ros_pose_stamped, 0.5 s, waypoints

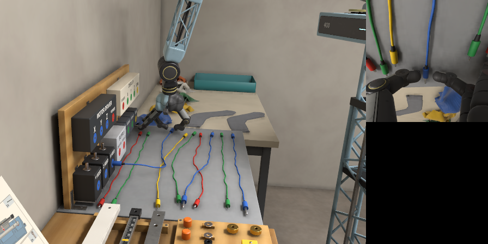R 641 -360 19, -10 -25 -96, 93 -37 0, 23, tips 0 -24 158, 30 123 159, 0 22 160, -30 123 158. Base. Camera 880 1143 529, -18 -94 -30, -98 18 4
pose: {position: {x: 0.6415, y: -0.3597, z: 0.0190}, orientation: {x: 0.820, y: 0.556, z: -0.112, w: 0.077}}
gripper: {position: 0.0234}
thumb: {thumb_x: 0.0000, thumb_y: -0.0245, thumb_z: 0.1578}
index: {index_x: 0.0303, index_y: 0.1227, index_z: 0.1588}
middle: {middle_x: 0.0000, middle_y: 0.0222, middle_z: 0.1600}
ring: {ring_x: -0.0303, ring_y: 0.1234, ring_z: 0.1582}
base: {forward: 0.0000, left: 0.0000, turn_left: 0.000}

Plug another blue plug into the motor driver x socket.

pose: {position: {x: 0.6411, y: -0.3614, z: 0.0005}, orientation: {x: 0.824, y: 0.550, z: -0.110, w: 0.080}}
thumb: {thumb_x: 0.0000, thumb_y: -0.0243, thumb_z: 0.1577}
index: {index_x: 0.0303, index_y: 0.1268, index_z: 0.1548}
middle: {middle_x: 0.0000, middle_y: 0.0221, middle_z: 0.1600}
ring: {ring_x: -0.0303, ring_y: 0.1253, ring_z: 0.1564}
